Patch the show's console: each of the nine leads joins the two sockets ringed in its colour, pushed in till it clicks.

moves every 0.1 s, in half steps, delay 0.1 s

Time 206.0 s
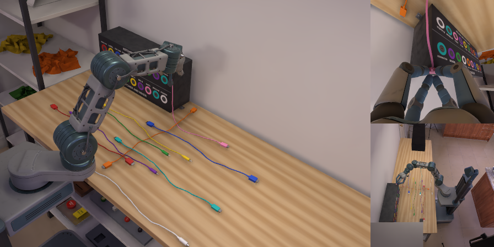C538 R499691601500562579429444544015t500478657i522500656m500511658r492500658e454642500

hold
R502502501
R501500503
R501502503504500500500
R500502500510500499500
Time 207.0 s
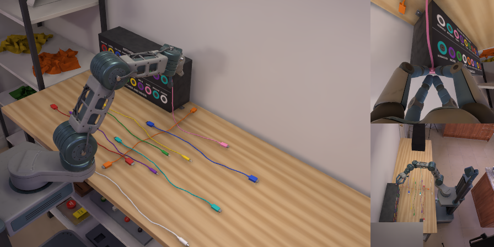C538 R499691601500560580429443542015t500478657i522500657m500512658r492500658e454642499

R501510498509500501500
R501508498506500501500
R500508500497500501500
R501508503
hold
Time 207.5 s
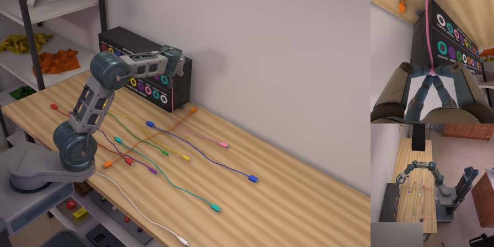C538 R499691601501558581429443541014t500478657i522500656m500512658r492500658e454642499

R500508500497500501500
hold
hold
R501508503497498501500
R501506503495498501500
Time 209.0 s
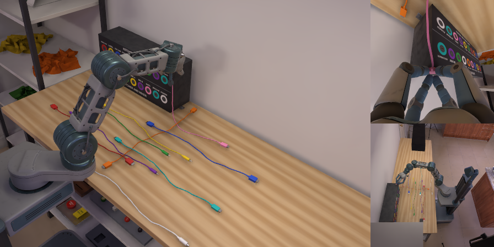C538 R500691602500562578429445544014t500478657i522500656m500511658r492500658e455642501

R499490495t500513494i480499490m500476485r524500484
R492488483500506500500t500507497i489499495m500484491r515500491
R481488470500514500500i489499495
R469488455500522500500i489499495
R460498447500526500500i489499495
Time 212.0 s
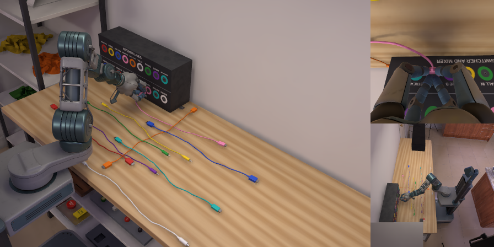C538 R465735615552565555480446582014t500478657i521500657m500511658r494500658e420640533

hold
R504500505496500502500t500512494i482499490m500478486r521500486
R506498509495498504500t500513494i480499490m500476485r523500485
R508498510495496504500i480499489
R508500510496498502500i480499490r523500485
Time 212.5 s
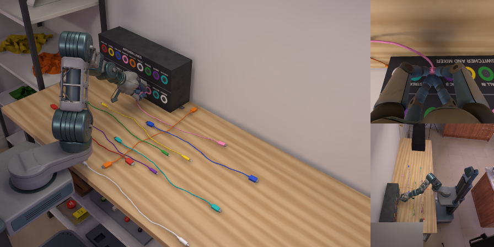C538 R466735616550568554480448583013t500479656i521500656m500511658r494500657e421640533

R506500509497500501500i480499490
R505500508i480499490
R504500505i480499490
R504500505i480499490
R506500506501500503500t500514493i478499488m500473483r525500483
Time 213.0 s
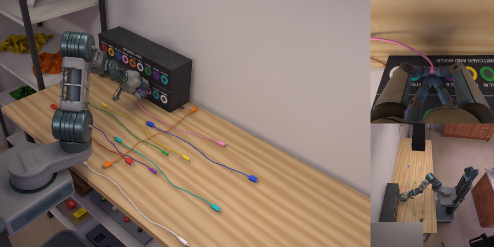C538 R467735618549569553480449584013t500479656i521500656m500511658r494500657e422641534

R507500507502500504500t500517491i473499484m500469478r529500478
R507500507501500498500t500520489i469499481m500465474r533500474
R506502509497500493500t500523487i465499476m500461469r536500469
R508502510498500496500t500525485i462499472m500458464r539500464
R511504509502500501500t500528482i459499467m500454458r533500467
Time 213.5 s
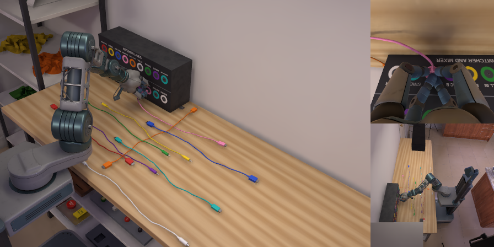C538 R468735619550569552480451585010t500480656i521500656m500508657r510500647e422641535

Rt500526483i457499466m500468468r513500488
Rm500471471r509500493
hold
Rt500491504i501500500m500508506r474500520
Rt500501500i483500492m500496498r486500513
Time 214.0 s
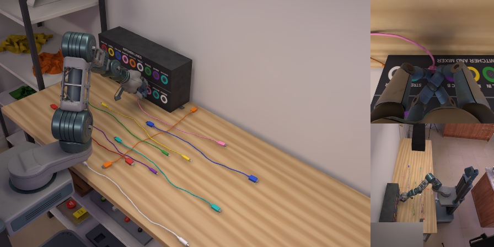C538 R469735619549570552480450584000t500485653i525500657m500498651r520500637e423642535

R503500507t500513493i466500480m500479484r500500502
R502498501t500519489i462500475m500469473r510500491
R500494500t500512494i470500483m500477482r504500498
Rt500513492i466500479m500474479r506500496
Rt500516490i462500475m500471475r508500493
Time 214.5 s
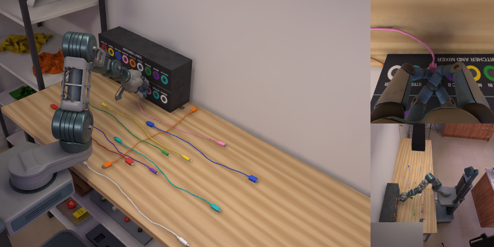C538 R469735619549569553480450584000t500485653i524500657m500502654r516500642e423642535

R499498502t500519488i458500470m500468470r512500489
Rt500521486i455500466m500465466r514500486
hold
Rm500467467
hold
Rm500468468r511500489
Rt500513492i465500477m500480481r499500500
Rt500498500i486500493m500506498r474500513
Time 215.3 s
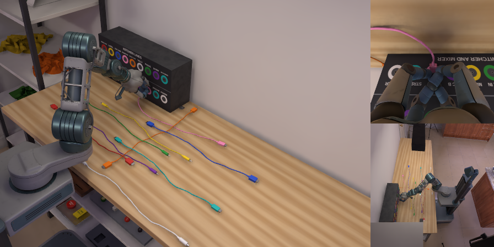C538 R469735619549569553480450584000t500486653i524500657m500499653r518500639e423642535

Rt500487504i503500500m500527505r458500518
R499500502t500485505i506500501m500527505r461500518
R502500501t500488504i510500502m500519503r464500514
Rt500496501i506500501m500516503
Rm500517505r487500504
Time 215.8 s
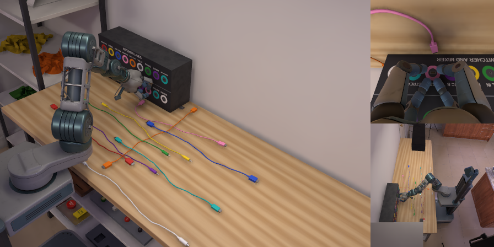C538 R469735619549569553480450584027t500471658i527500657m500517654r483500654e423642535

Ri499500500m500517505r487500504
R507496507i499500500m500518506r485500505
Rm500519506r484500505
R509494508m500520506r483500505
R511494509m500522506r482500505
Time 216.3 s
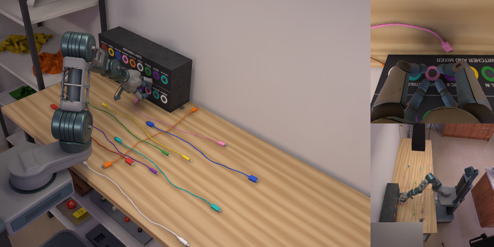C538 R468735619549570553480450584032t500471658i529500657m500522654r478500655e423642534

Rm500522507r481500506
Rm500523507r481500506
Rm500524507r480500506
Rm500525507r479500506
Rm500526507r478500506
R514494511m500527507r477500506
R513496510509500494500m500528507r477500506
R509498508513500489500r477500506
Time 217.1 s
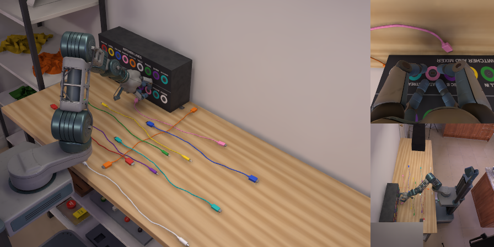C538 R468735618548570552480450585035t500471658i529500657m500525656r475500656e423641534

R507498507518500485500m500528506r477500505
R506498506521500485500m500527505r478500504
R506498506521500485500r480500504
R504500505521498485500
R504500505518500485500m500520504r487500503e487524525
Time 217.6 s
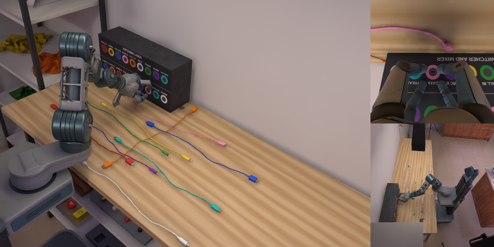C538 R467735617555556562473442577044t500471658i529500657m500534659r465500659e419643537

R502500504516500486500m500516503r490500502
R502500504513500489500m500512502r494500501
R502500504509498494500m500508501r498500500
R502500504m500505501r502500500
R503502502503500499500m500501500r505500499
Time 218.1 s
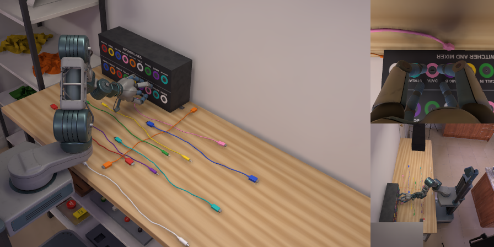C538 R467735617560542568466436569052t500471658i529500657m500542661r458500661e416648543

R503504502m500498500r507500499
R502506501m500495499r510500498
R503506499m500493499r509500498
R502504501m500491498
R500502500m500492498
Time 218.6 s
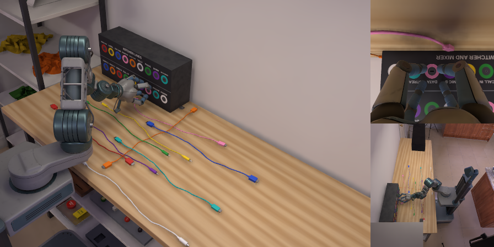C538 R467736617560541569465435568048t500471658i529500657m500538660r468500659e416649544

R501502498m500494498
R501502498r501500499
Rm500498499
hold
hold
R490496489496494502500
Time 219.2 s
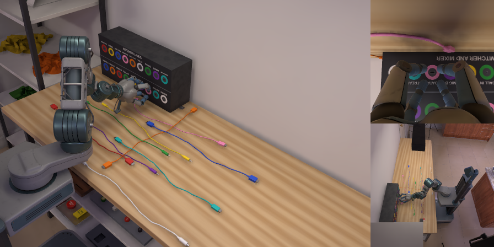C538 R467737617560541569465435568040t500471658i529500657m500530658r471500657e416650545

R479492478493488503500t500501500i499500500m500498500r501500500
R468486464491480506500m500499500
R460486459488474509500
R457484455485470509500t500501500m500499500
R458482458482466510500e543466383
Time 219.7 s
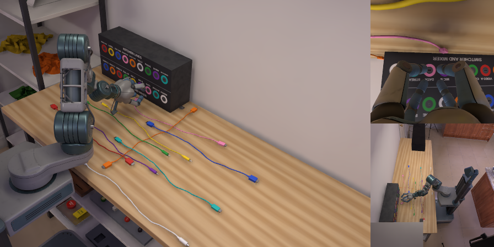C538 R460735611549547573459438567038t500472658i528500657m500528658r472500657e419642533

R468482471482466510500e547478388
R481482486483466508500t500501500i499500500m500499500r501500500
R494484510481464507500
R507484527480464506500
R523484540481464505500
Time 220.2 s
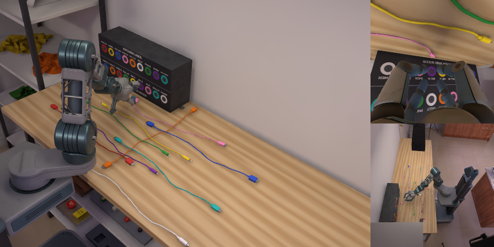C538 R453731606523562575444445562035t500473658i527500657m500527657r473500657e428636510

R527488547482466503500
R526500546485470502500
R522510541489476503500
R514518527495486501500
R503520514
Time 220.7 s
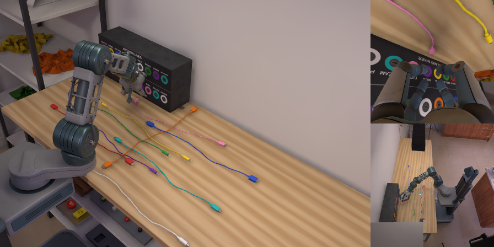C538 R458730616500573568430452552035t500473658i527500657m500527657r473500657e439641516

R500512504
R499506502
hold
R500500500
hold
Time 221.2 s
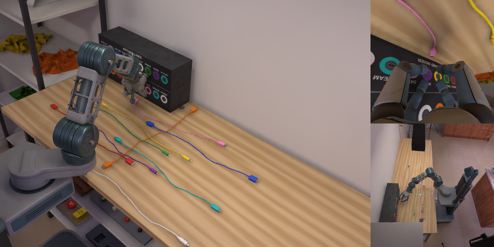C538 R458733618499574568429452551035t500473658i527500657m500527657r473500657e440643519

hold
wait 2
R499508502504504500500
R498518503510506499500
R497530505517508499500
R498540503521510501500
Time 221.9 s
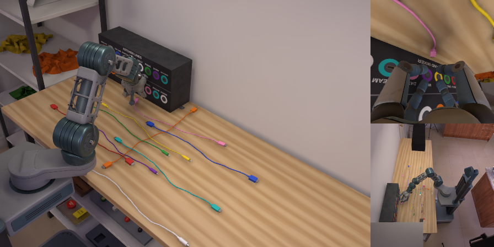C538 R458735619501571570430450551035t500473658i527500657m500527657r473500657e440644520

R499548502517510499500
R497552501513506498500
R496540502
R500526500
R500512500
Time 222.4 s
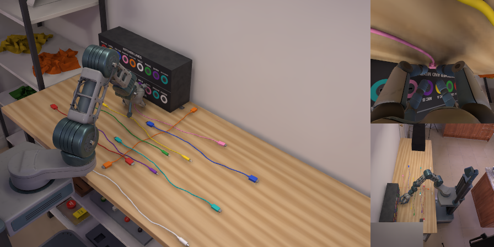C538 R458746620506562578432444549035t500473658i527500657m500527657r473500657e442649526

hold
Rt500499500i501500500
hold
Rt500498500i502500501
hold
Rt500498501
R500504500
Rt500504501i496500501m500494500r505500500
R500506500t500511500i489500500m500488500r511500500
Rt500512500i489500500m500488500r511500500
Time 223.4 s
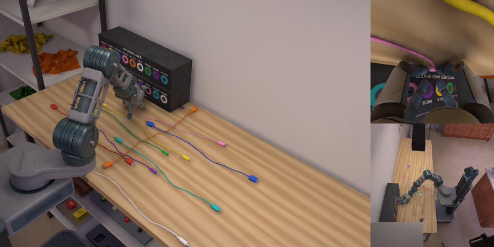C538 R458747620506561579432444548034t500474657i526500657m500527657r473500657e442650527

Rt500501499i498500499m500499499r501500499
Rt500502496i494500495m500499497r501500497
Rt500503496
Ri494500497
R500502500t500502499i496500498m500501500r499500500
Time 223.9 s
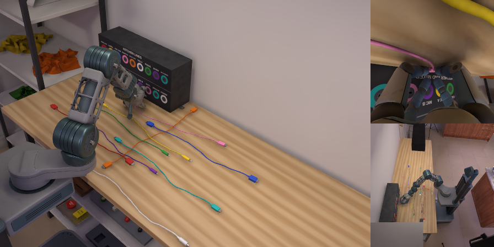C538 R458748620506561579432444548020t500478657i522500657m500517655r482500655e442651527

R500504500t500501500i497500499m500503501r497500501
hold
hold
hold
Rt500502499i496500498m500499499r501500500
hold
Rt500503499i495500498m500498499r502500499
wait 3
R500498500
R500488500
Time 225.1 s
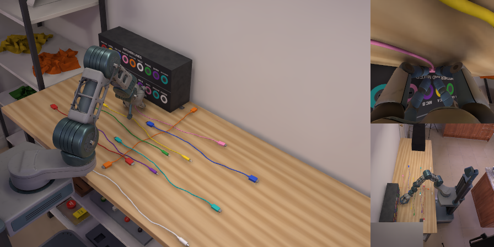C538 R458748620506561579432444548021t500478657i522500657m500517655r482500655e442651527

R500472500t500502499i496500498m500501500r499500500
R500456500i497500499m500502501r498500501
R500442496t500502499
R503432488
R508430467500498500500
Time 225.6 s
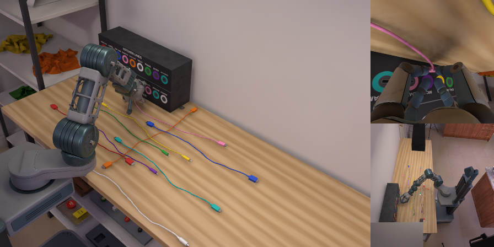C538 R458741620506562578433444549022t500477657i523500657m500518655r481500655e440646522

R514430447
R517432431500496500500
R516436423500494500500
R519438420500494500500
R523438420500494500500i495500498r501500500
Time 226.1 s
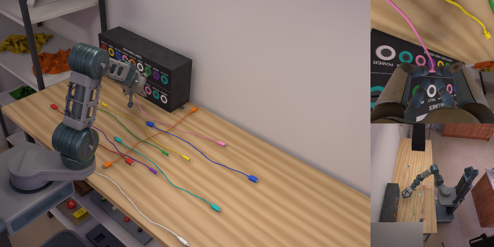C538 R461721605504562579431445547023t500477657i523500657m500519655r480500655e438637502

R530436427499494502500t500503499m500499500
R543434437499492502500t500504499i493500497m500498499r502500499
R560432455500492500500
R573432469500494500500
R582434485500494500500
